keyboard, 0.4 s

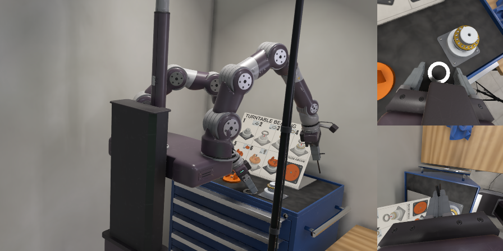R 540 486 1592, 33 93 18, -36 30 -89, 4. L 310 674 1705, 57 82 9, 17 -1 -99, 74. Base. Camera 701, 1 24 97, 100 -6 0

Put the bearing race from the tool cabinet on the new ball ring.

R> x4 L> d1 f7 w1
